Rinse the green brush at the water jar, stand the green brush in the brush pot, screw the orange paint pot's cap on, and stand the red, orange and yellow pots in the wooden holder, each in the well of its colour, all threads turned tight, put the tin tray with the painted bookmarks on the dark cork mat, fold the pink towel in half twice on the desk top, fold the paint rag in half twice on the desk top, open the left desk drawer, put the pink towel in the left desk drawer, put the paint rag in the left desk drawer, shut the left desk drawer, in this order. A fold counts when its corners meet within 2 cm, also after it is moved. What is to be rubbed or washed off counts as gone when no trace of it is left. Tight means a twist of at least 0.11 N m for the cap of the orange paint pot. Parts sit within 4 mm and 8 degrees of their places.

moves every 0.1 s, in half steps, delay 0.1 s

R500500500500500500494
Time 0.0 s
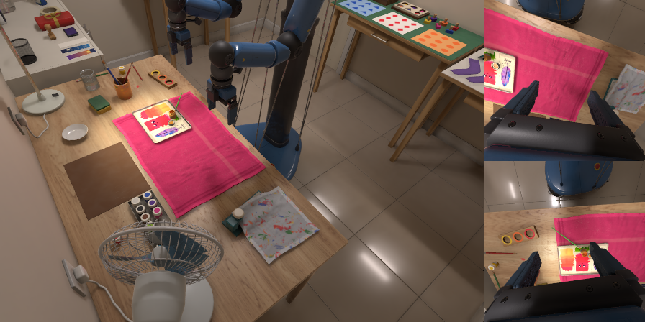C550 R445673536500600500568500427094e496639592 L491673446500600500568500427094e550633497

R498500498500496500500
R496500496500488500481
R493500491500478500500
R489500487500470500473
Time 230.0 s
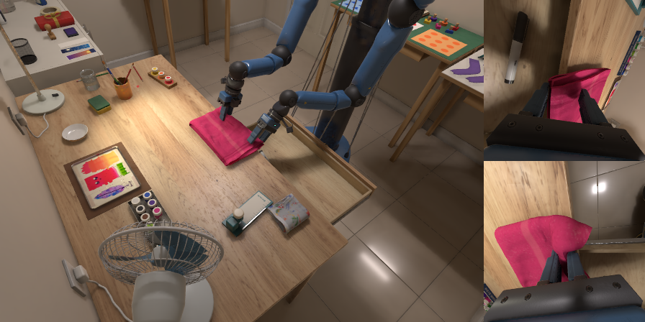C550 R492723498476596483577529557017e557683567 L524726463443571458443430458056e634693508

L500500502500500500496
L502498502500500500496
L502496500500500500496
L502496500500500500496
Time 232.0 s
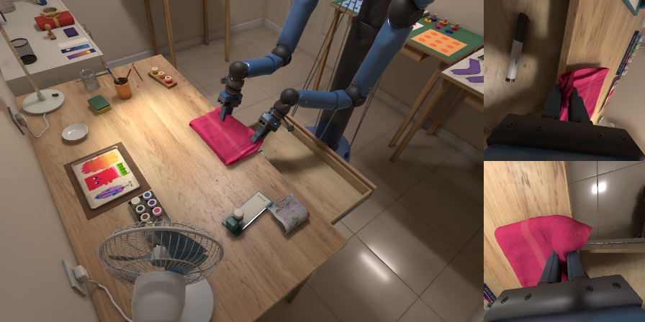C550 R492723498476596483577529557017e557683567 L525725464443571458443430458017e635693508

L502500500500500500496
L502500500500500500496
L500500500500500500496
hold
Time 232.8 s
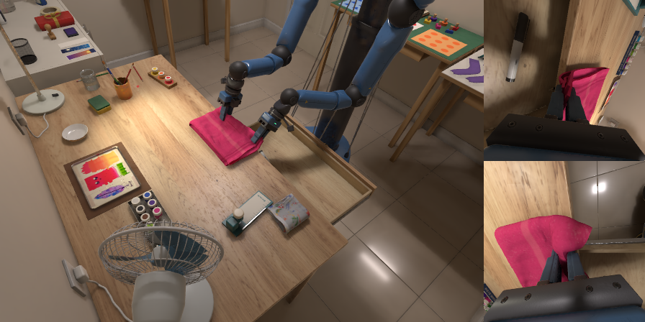C550 R492723498476596483577529557017e557683567 L525725464443571458443430458011e635693508

L502500500500500500497
hold
hold
L500500500500500500508
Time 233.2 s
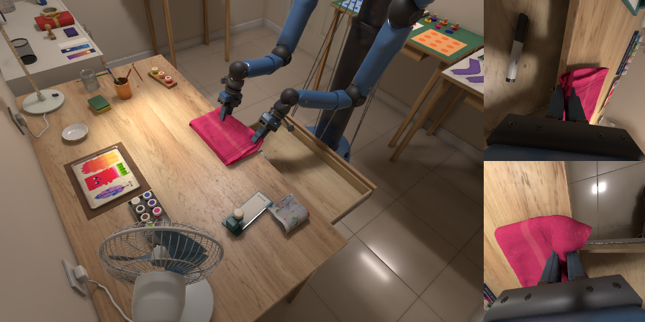C550 R492723498476596483577529557017e557683567 L525725464443571458443429458011e635693508

hold
hold
hold
L500498500500500500503
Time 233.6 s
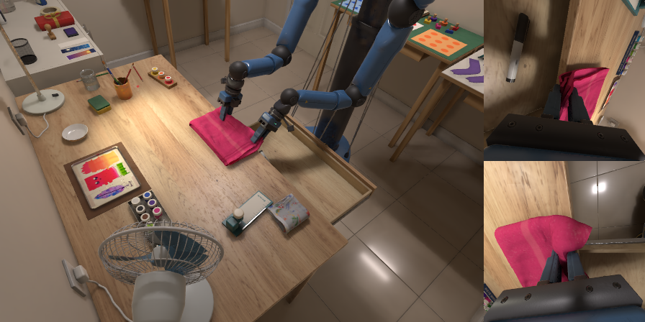C550 R492723498476596483577529557017e557683567 L525725464443571458443429458019e635693508

L502496502
L504494502
L504494504
L504494504500500500496
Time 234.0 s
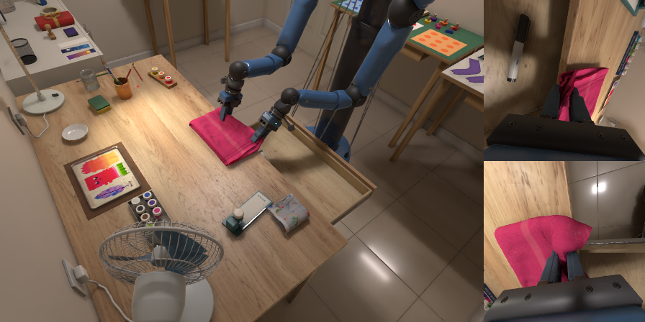C550 R492723498477596483577529557017e557683567 L525724464443571458443430458022e635693509

L506496504
L506500504
L506502504
L506502504500500500496
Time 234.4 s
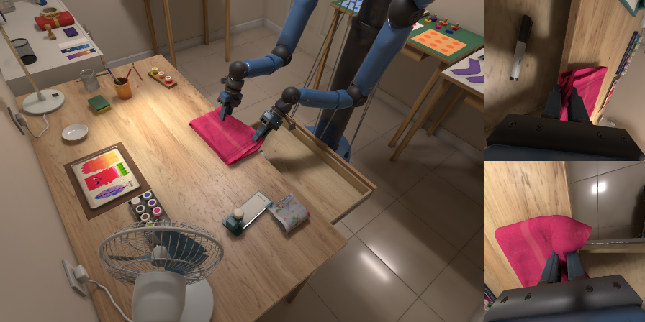C550 R492723498477596483577529557017e557683567 L526724465443571458443430458018e636693509

L504500502
L502500500500500500496
hold
L500500500500500500497
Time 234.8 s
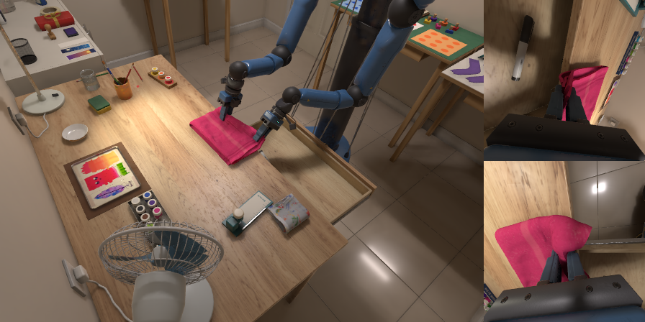C550 R492723498477596483577529557017e557683567 L527724465443571458443430458013e637693509

hold
L500498500500500500497
hold
L502498500500500500497
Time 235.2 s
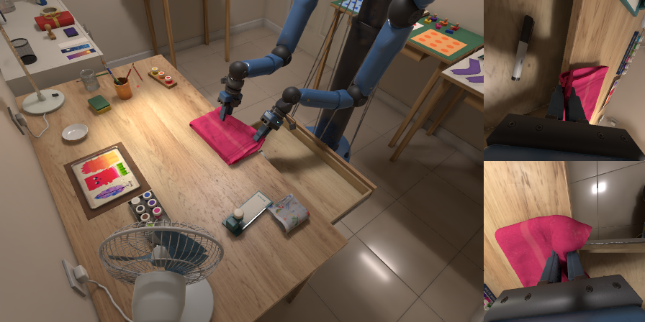C550 R492723498477596483577529557017e557683567 L527724465443571458443430458011e637693509

L502500500
hold
hold
hold
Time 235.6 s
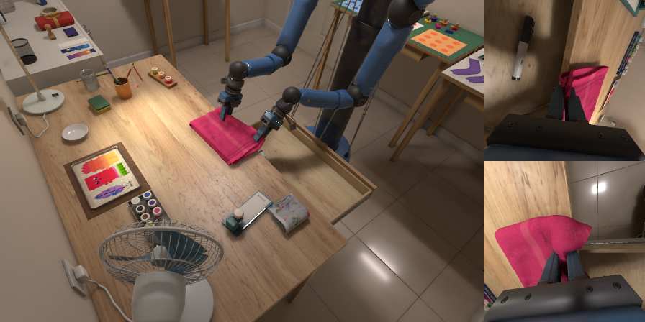C550 R492723498477596483577529557017e557683567 L527724465443571459443430458011e637693509

L500498500500500500511
hold
hold
hold
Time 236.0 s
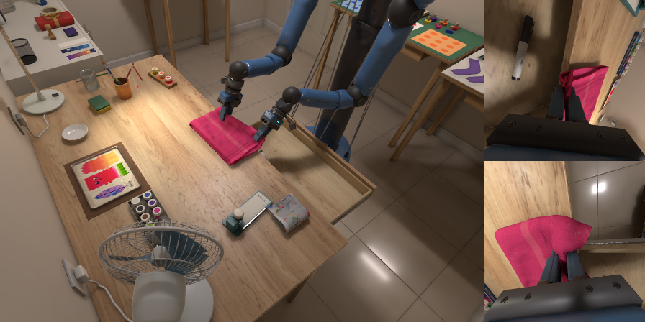C550 R492723498477596483577529557017e557683567 L527724465443571459442430458011e637693509

hold
hold
L498496498498500502512
L492492495
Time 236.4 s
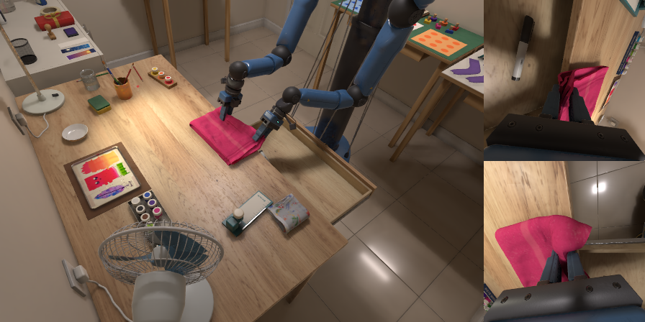C550 R492723498476596483577529557017e557683567 L527724465443571458443430458029e637693509

L490488493500500502512
L492486493498500504500
L494488496493500508507
L498492500493500510500
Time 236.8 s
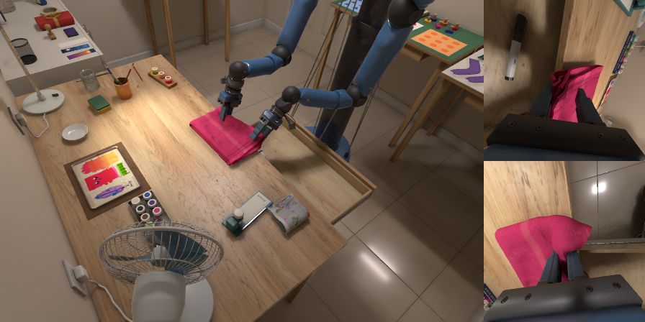C550 R492723498477596483577529557017e557683567 L525721464441569457445427459052e636693509

L502494504493500510500
L508496505493500510500
L510496507496500506500
L510498507
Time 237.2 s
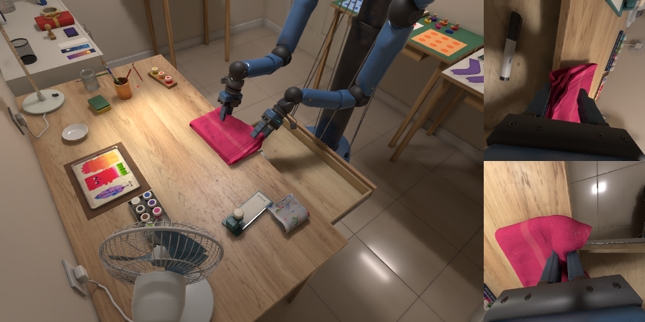C550 R492723498477596483577529557017e557683567 L526720465437562454450422463053e640694510

hold
hold
L500498500
hold
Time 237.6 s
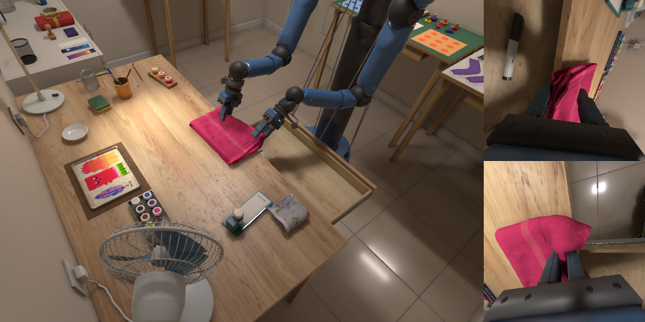C550 R492723498476596483577529557017e557683567 L527720465437562454450422463053e641694510

hold
hold
hold
L502504500495500508504
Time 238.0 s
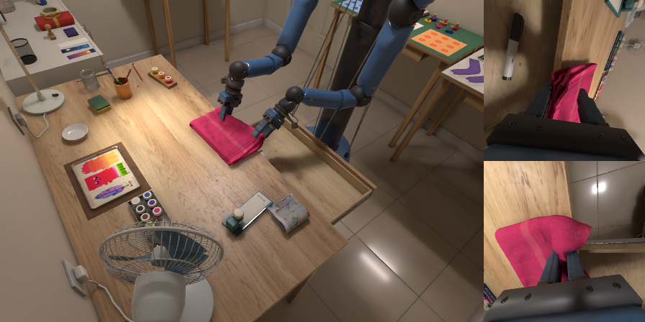C550 R492723498476596483577529557017e557683567 L527720465437562454450422463053e641694510

L504508502489500513510
L504510504487500517500
L502510502484500521516
L500510498484500521500
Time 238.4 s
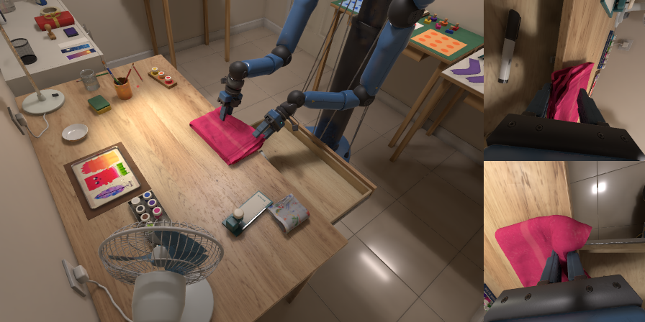C550 R492723498476596483577529557017e557683567 L527722466431551449459414470053e645694511

L496508496487500519518
L492504493489500517500
L490502495489500515500
L490498495491500509500
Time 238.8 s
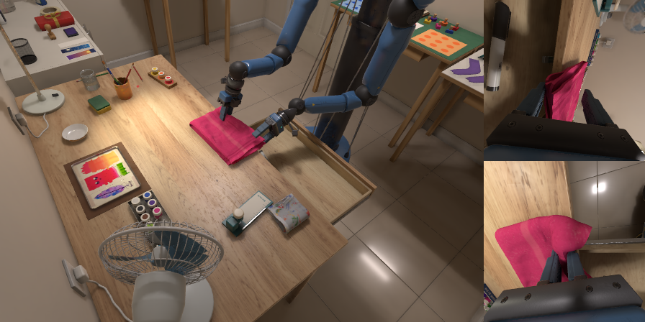C550 R492723498476596483577529557017e557683567 L526723465425536445471407479071e649694512

L492494495496500506500
L494494496
L498496498
hold
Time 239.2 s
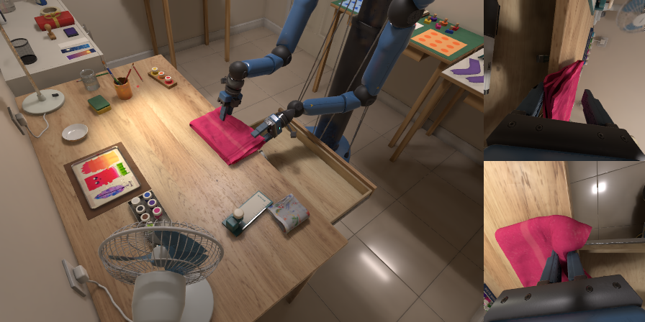C550 R492723498476596483577529557017e557683567 L525723464423531444475405482071e648694512

L500498500
hold
hold
L502500502500500500496
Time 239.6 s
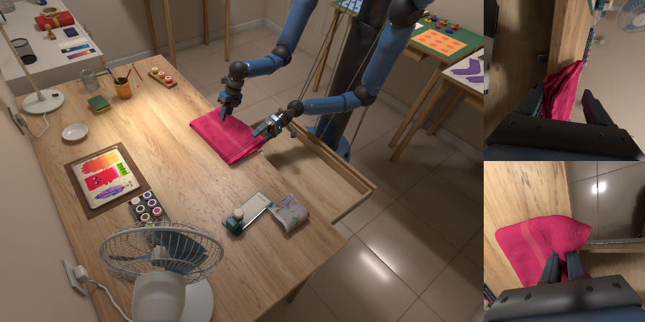C550 R492723498476596483577529557017e557683567 L525722464423531444475405482071e647694512

L504500502
L504500502
L504502502
L506504504500500500496
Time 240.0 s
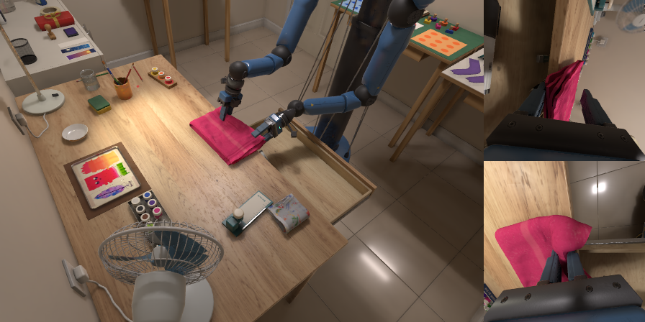C550 R492723498476596483577529557017e557683567 L525723464423531444475405482067e648694512

L506506504
L504508502500500500496
L502508502
L502508502500500500496
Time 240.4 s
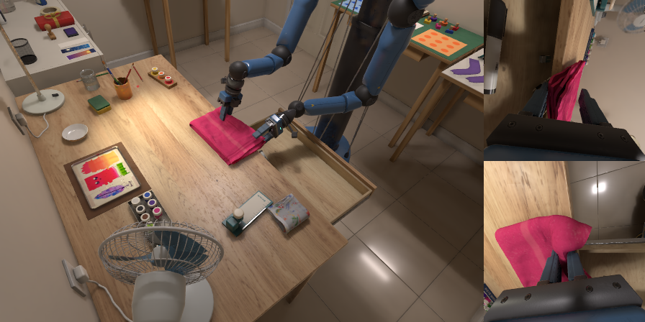C550 R492723498476596483577529557017e557683567 L526724465423531444475405482059e649694512

L504508502
L504508502500500500496
L502506500
L500504500500500500496
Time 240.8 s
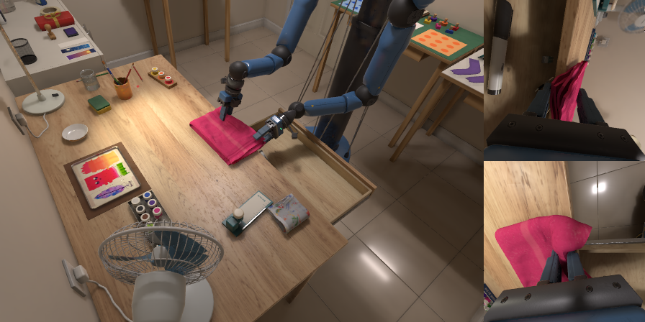C550 R492723498476596483577529557017e557683567 L527726465423531444475405482051e649694512

L500500500
L500498500500500500496
hold
L502500500500500500496
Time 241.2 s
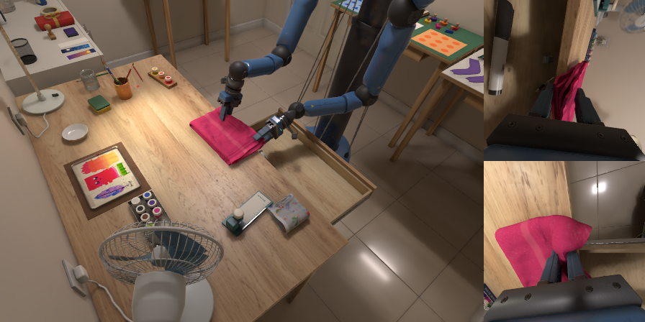C550 R492723498476596483577529557017e557683567 L527726465423531444475405482043e649694512

hold
L500500500500500500496
hold
L500498500500500500496
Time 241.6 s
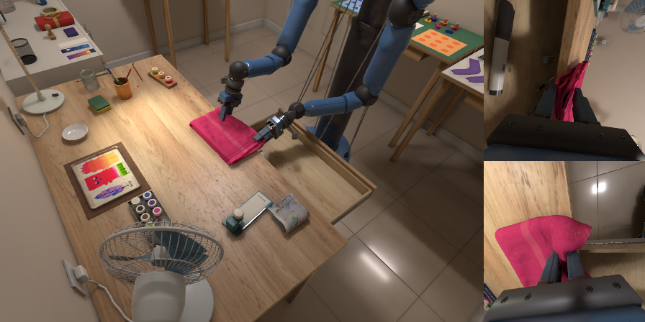C550 R492723498476596483577529557017e557683567 L527726465423531444475405482035e649694512

hold
L500500500500500500496
hold
L500500500500500500496
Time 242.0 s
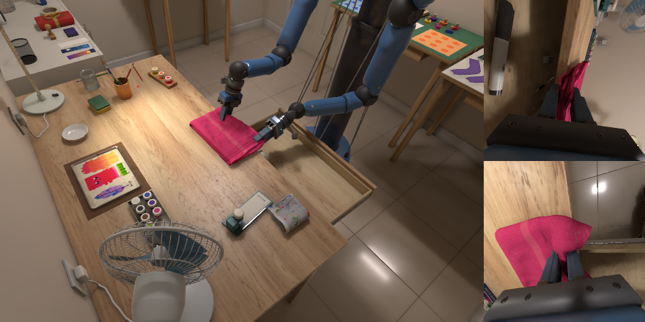C550 R492723498476596483577529557017e557683567 L527726465423531444475405482027e649694512

hold
L500498500500500500496
hold
L500500500500500500496
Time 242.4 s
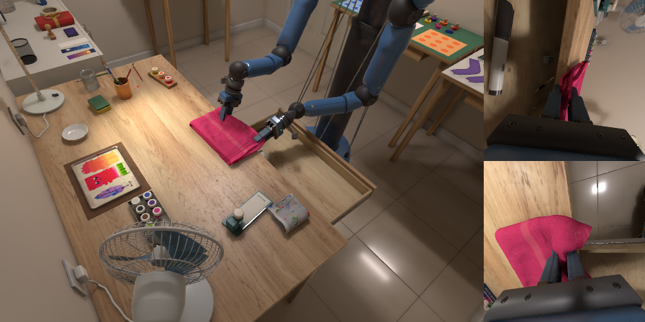C550 R492723498476596483577529557017e557683567 L527726465423531444475405482019e649694512

hold
L500500500500500500496
hold
L502500500500500500496
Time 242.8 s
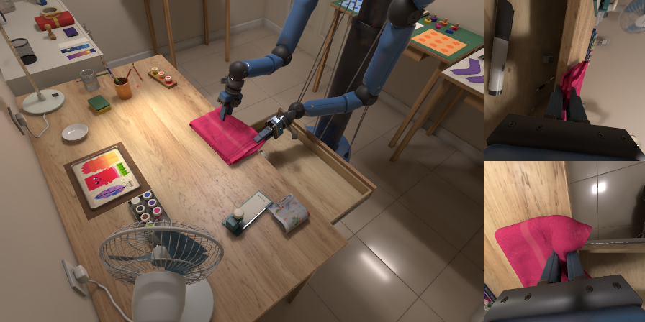C550 R492723498476596483577529557017e557683567 L527726465423531444475405482014e649694512

hold
hold
L500498500
L500498500500500500497
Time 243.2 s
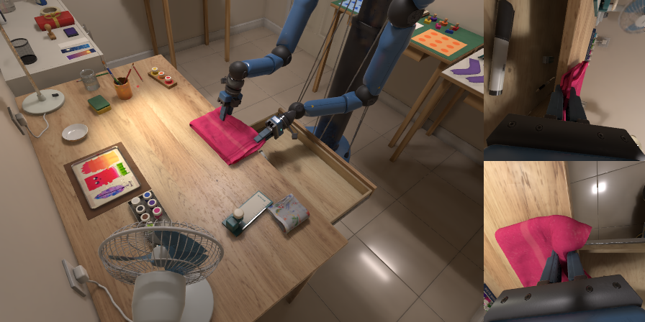C550 R492723498476596483577529557017e557683567 L527726465423531444475405482012e649694512

L500500502500500500497
L500500500500500500497
L500500500500500500497
L500498500500500500497
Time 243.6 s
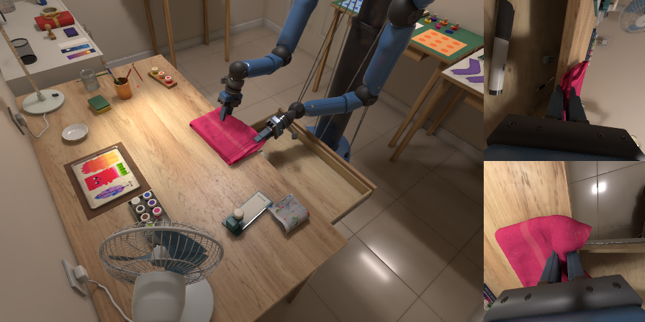C550 R492723498476596483577529557017e557683567 L527726465423531444475405481012e649694512

R502498502498500502500 L502492500502500496500
R504494502498500504500 L502484500507500490500
R506488504498500506500 L502474500511500485497
R508482507496500506500 L502466502515500481500
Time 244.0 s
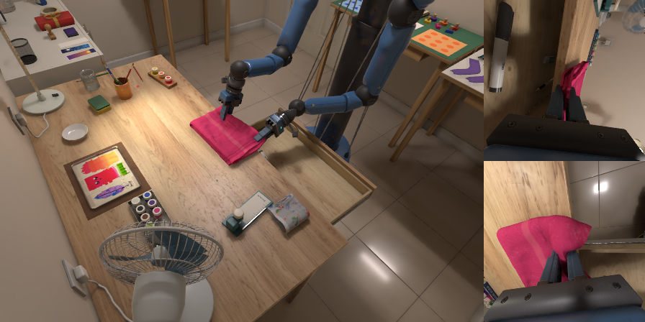C550 R492722498475595481576531556017e558684568 L527724465425537445470407478012e649694512

R509480509496500506500 L504462504516500479500
R509476509496500506500 L506458504516500477500
R513474511496500506500 L506456504516500477500
R515470511496500506500 L504454504516500477500
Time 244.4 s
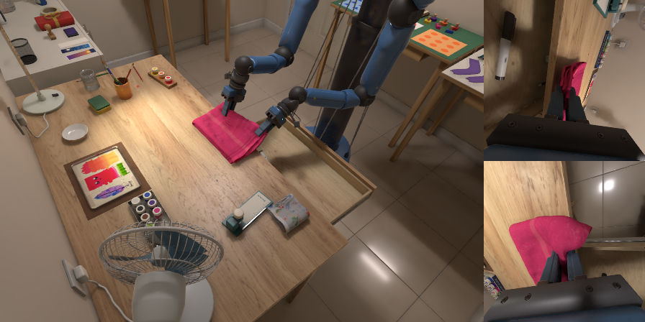C550 R494718500471593478575537555016e561686570 L528715466433555451455417467012e646694511

R515464511496500506500 L506452504518500477500
R517460511495500508500 L508448507518500477500
R517454509495500508500 L510444505516500477500
R517450509495500508500 L512440503516498477500
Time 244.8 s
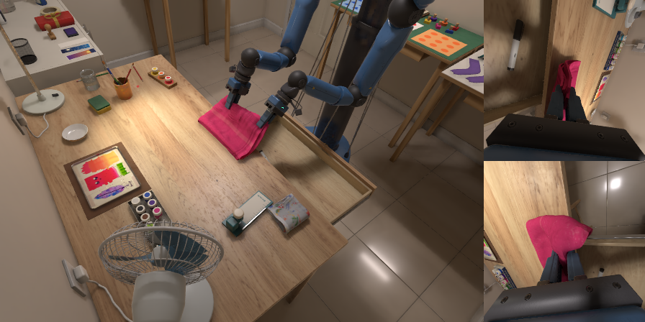C550 R498709502466591475573542554016e564688574 L529704467443572459442430458012e636693509

R520444505493500508500 L514438499516498479500
R524442500493500508500 L516438495515500481500
R533448488495500508500 L527444484511500483500
R540456475498500506500 L538454471509500487497
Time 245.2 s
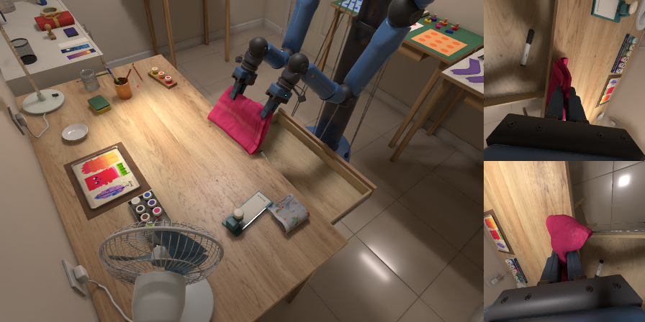C550 R503697503461587471570549552016e567688574 L533691467455583468433444451012e622690505

R545470463498500504500 L545470461507500492500
R547484455 L547484455502498496500
R548494451 L546494451
R546498449 L546500449
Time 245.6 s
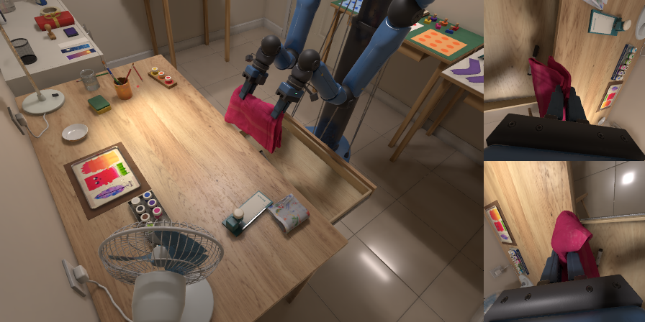C550 R513692494459586470569551551016e569688570 L542685458459586470430449449012e619688500

R546500447500500498500 L546502447500500498500
R546502447 L546502447
R544502449 L544502447
R544502449502500498500 L544502447
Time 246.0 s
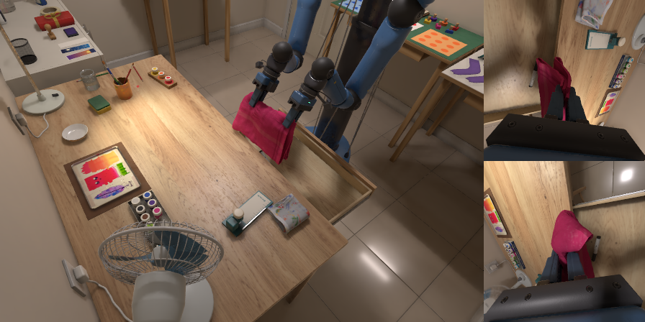C550 R523692483459586471570550551016e571685563 L553685446460587470430450449012e624689496

R544502447 L546504449
R544504447500500498500 L546504449
R544504449500500498500 L544504447
R544504447502498496500 L542506447
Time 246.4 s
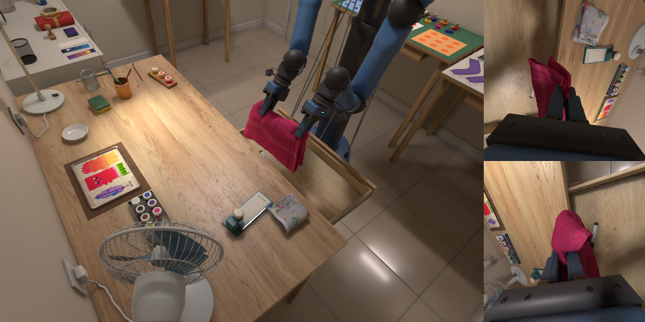C550 R533693471461587472571549551016e574682556 L562686434460587470430450449012e628690493

R544508447502498496500 L542508447
R542510447502500496500 L542510447
R540510447502500496500 L542510447
R540510447502500496500 L542510445
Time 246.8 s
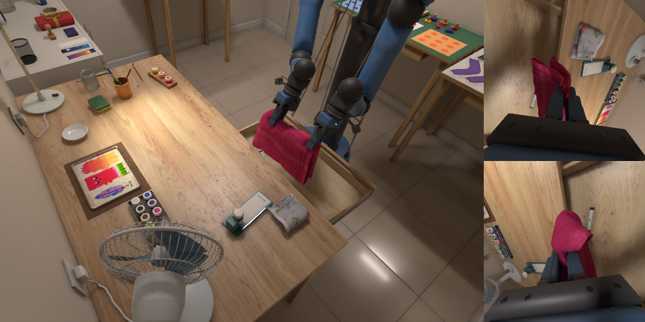C550 R543696457464589474572545553016e577675545 L573689421460587470430450449012e632689488

R542512447502500496500 L540512445
R540512447502500496500 L540512447
R540510447502500494500 L540512447
R540510447502500494500 L540512447
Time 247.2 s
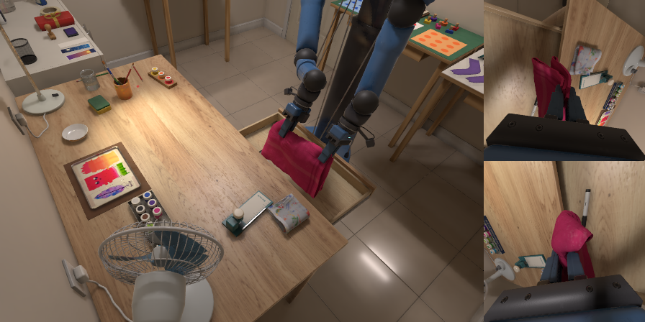C550 R551698447466591476573542554016e579670538 L581691410460587470430450449012e634689484

R537510453502498496500 L537510453
R531506460502498496500 L531506460
R524504472 L522504472
R515502481500500498500 L515502481
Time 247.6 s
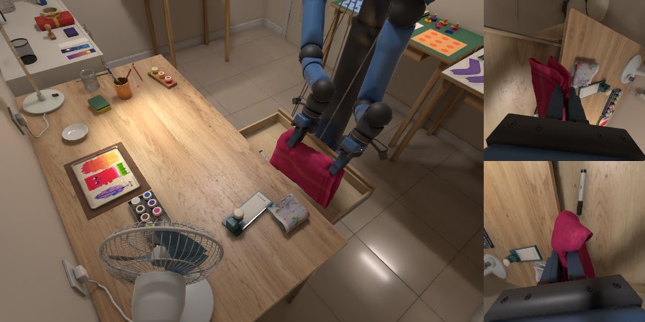C550 R559700437469592478574538555016e581661529 L588694400460587470430450449012e636687480

R507500490 L509500491
R502500496 L504500496
hold
R500498500
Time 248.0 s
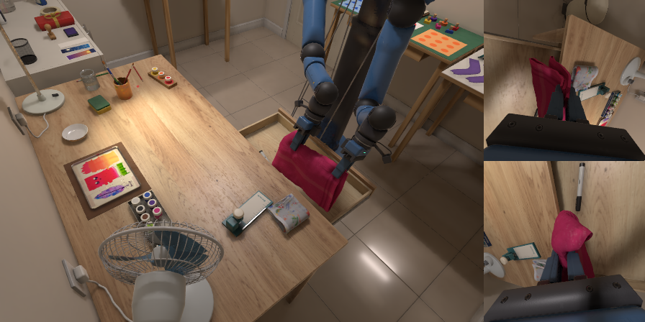C550 R560701434470593478575538555016e582657527 L590694398460587470430450449012e636687478

hold
hold
hold
hold
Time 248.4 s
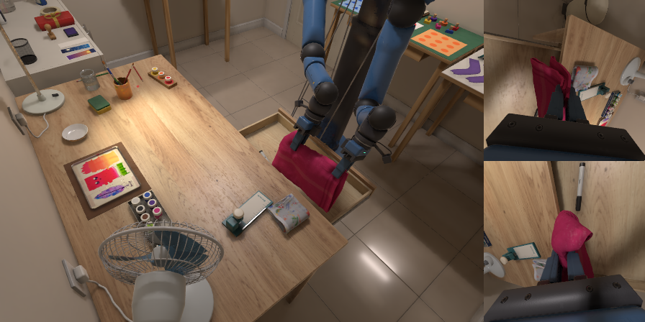C550 R560701434470593478575538555016e582657527 L590694398460587470430450449012e636687478

hold
hold
hold
hold
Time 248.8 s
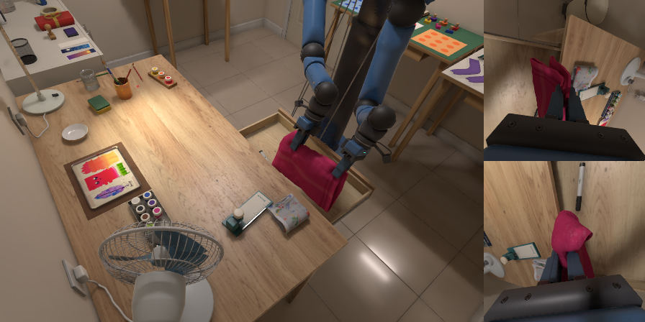C550 R560701434470593478575538555016e582657527 L590694398460587470430450449012e636687478

hold
R500504500500504500500 L496506498500504500500
R502512500500508500500 L490512493502508500500
R504520500500512498500 L487520489502512500500
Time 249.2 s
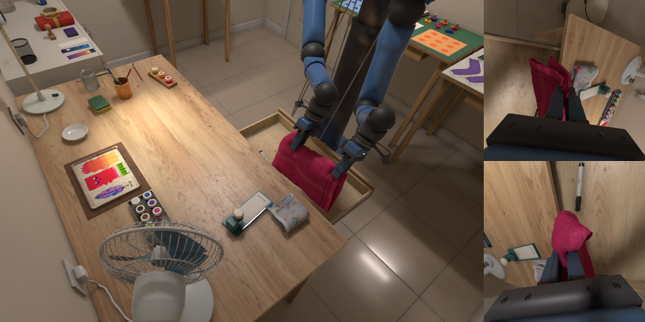C550 R560702434469593479576537553016e582657526 L589695397459587471429450450012e636687478

R506526502500516498500 L487526487500514500500
R506528500500516498500 L485530487500516500500
R506528500500514498500 L485530489500514500500
R506530500502512498500 L489530491500512500500
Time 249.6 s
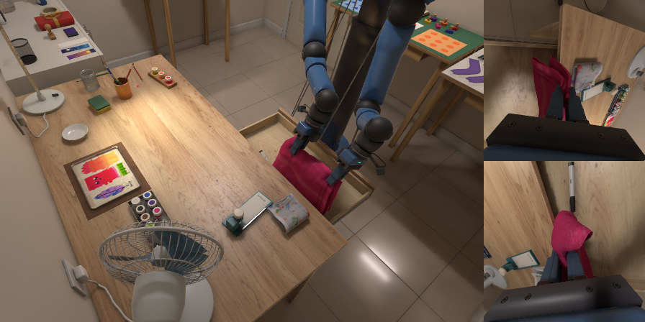C550 R561709434468593483582536544016e583655525 L585702394456587477424450459012e636686476

R506532500502510498505 L489532491500510500500
R506532500500508498500 L489534491498508500500
R506530500500508498500 L490534493498508500500
R508528503 L498532498
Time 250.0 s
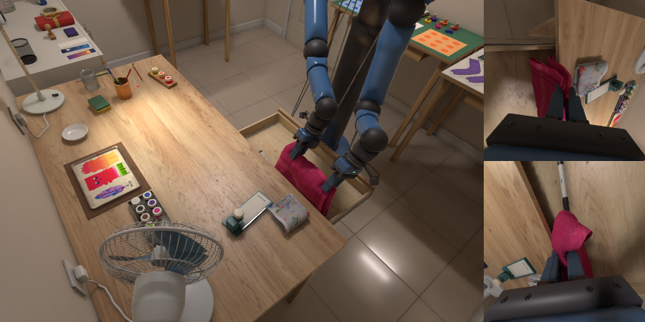C550 R562715434469594486585535539016e583652523 L583709392454586479422450464012e635685475

R510524507 L506528502
R511516509500496500500 L517518511500496498500
R513508511500492498500 L527508518500492500500
R513506513500490498500 L531504520500490500500
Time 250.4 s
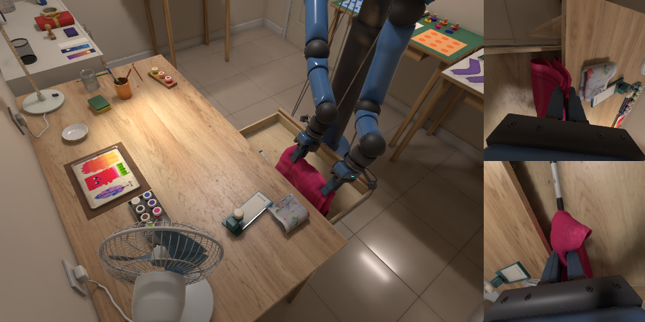C550 R565720436469594486585534540016e584652523 L585714393455587479422450463012e637686477

R511504513500488498500 L532502522500488500500
R511506511502488498500 L530502522500488500500
R511510509502488498500 L529506520500490498500
R513510509500490498500 L525508518500492498500
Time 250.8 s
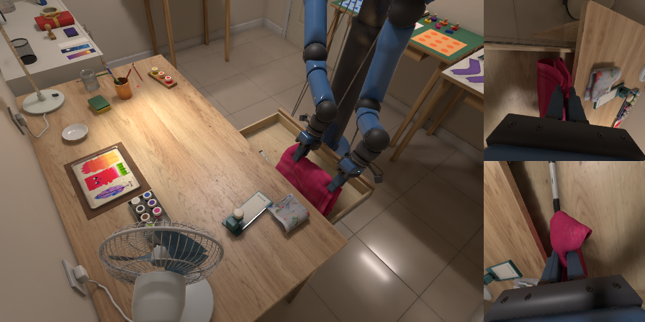C550 R567721438472595484582532547016e585658527 L592715398457587475425450456012e640689484

R511510509500492498500 L523510516500494500500
R508506505 L517508511500494500500
R506504504502496500500 L510506507
L506504504
